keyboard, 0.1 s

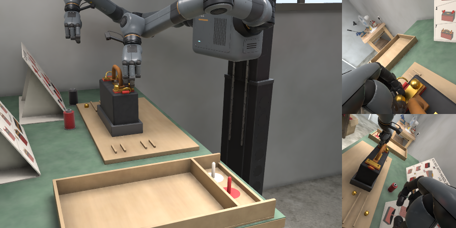R -403 235 1634, 0 100 0, 12 0 -99, 9, tips 17 29 107, 25 64 109, 6 44 75, -13 40 67. L -146 325 1297, -1 100 0, -13 0 99, 9, tips 17 -36 122, 25 -61 124, 6 -63 124, -13 -40 63. Base. Camera 519, 0 32 95, 100 -1 0

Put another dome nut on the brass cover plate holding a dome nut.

L> s1 e13 x9 thumb 0 -1 -1 index 0 1 -1 middle 0 1 -1
